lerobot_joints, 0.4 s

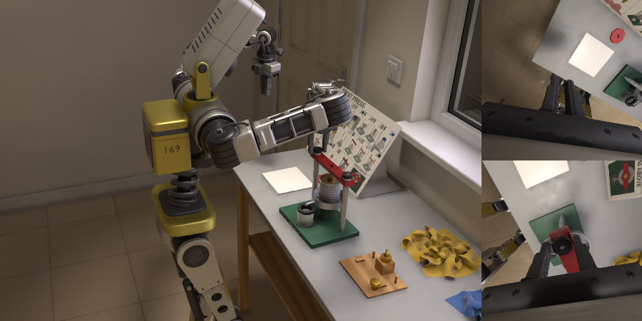R joints 107 11 -107 89 -72 77 -12, 432 7 235, 0 0 -100, 100 -7 0, 38. L joints 96 73 -74 113 -80 109 61, 370 335 322, 0 0 -100, 33 -94 0, 12. Torso joints 465. Base. Camera -305 -1435 1074, 27 83 -48, 95 -31 -1
{"right_j1.pos": 107.4, "right_j2.pos": 10.8, "right_j3.pos": -107.1, "right_j4.pos": 89.0, "right_j5.pos": -72.2, "right_j6.pos": 77.0, "right_j7.pos": -12.4, "right_grip.pos": 34, "left_j1.pos": 95.7, "left_j2.pos": 73.0, "left_j3.pos": -74.2, "left_j4.pos": 112.7, "left_j5.pos": -79.7, "left_j6.pos": 108.9, "left_j7.pos": 61.2, "left_grip.pos": 11, "t1.pos": 464.8, "forward.pos": 0.0, "left.pos": 0.0, "turn_left.pos": 0.0}

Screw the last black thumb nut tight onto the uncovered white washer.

{"right_j1.pos": 104.0, "right_j2.pos": 11.9, "right_j3.pos": -102.6, "right_j4.pos": 89.1, "right_j5.pos": -76.0, "right_j6.pos": 80.3, "right_j7.pos": -60.9, "right_grip.pos": 34, "left_j1.pos": 95.7, "left_j2.pos": 72.9, "left_j3.pos": -74.2, "left_j4.pos": 112.7, "left_j5.pos": -79.7, "left_j6.pos": 108.9, "left_j7.pos": 61.1, "left_grip.pos": 11, "t1.pos": 464.7, "forward.pos": 0.0, "left.pos": 0.0, "turn_left.pos": 0.0}
